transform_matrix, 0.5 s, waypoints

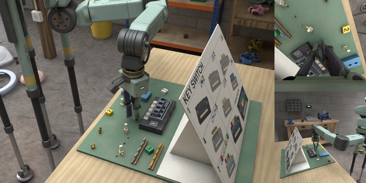R 631 -256 42, 0 0 -100, -84 54 0, 10. Base. Camera 916 -904 642, -31 74 -59, 92 39 -1
matrix: -0.537 -0.844 -0.003 0.631 -0.844 0.537 0.000 -0.256 0.001 0.003 -1.000 0.042; gripper: 0.010
base: 0.000 0.000 0.000

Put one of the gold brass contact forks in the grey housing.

matrix: -0.754 -0.656 -0.002 0.653 -0.656 0.754 0.001 -0.241 0.001 0.002 -1.000 0.096; gripper: 0.000
